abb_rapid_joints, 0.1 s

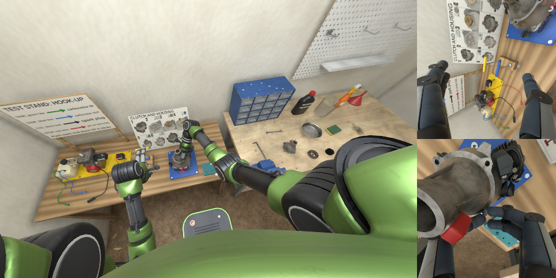R joints -22 29 53 40 -104 62, 527 41 977, -6 7 -100, 78 -62 -9, 1, tips 0 -10 129, 12 10 131, -12 8 130. L joints 4 -18 136 0 -108 0, 447 248 1147, 76 5 -64, -64 -5 -76, 126, tips 0 75 145, 12 -74 147, -12 -74 147. Torso joints 842. Base. Head -12 58. Camera 101 -13 1834, 52 -11 -85, -21 -98 0
T_ROB_R: MoveAbsJ [-21.5,29.5,52.9,39.5,-104.4,61.9], vmax, fine, tool0;
T_ROB_R: g_MoveTo 1.2;
T_ROB_R: Set_thumb [0.0,-9.5,129.1];
T_ROB_R: Set_index [11.5,9.6,131.3];
T_ROB_R: Set_middle [-11.5,8.0,129.6];
T_ROB_L: MoveAbsJ [4.3,-17.8,136.2,0.1,-108.4,-0.3], vmax, fine, tool0;
T_ROB_L: g_MoveTo 126.1;
T_ROB_L: Set_thumb [0.0,75.2,145.4];
T_ROB_L: Set_index [11.5,-74.1,146.5];
T_ROB_L: Set_middle [-11.5,-74.1,146.5];
Set_torso [842.3];
Set_base [0.0,0.0,0.0];
Set_head [-11.9,58.1];

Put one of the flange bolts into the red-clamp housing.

T_ROB_R: g_MoveTo 9.9;
T_ROB_R: Set_thumb [0.0,-14.6,129.1];
T_ROB_R: Set_index [11.5,14.6,131.3];
T_ROB_R: Set_middle [-11.5,13.0,129.6];
Set_base [0.0,-0.1,0.0];
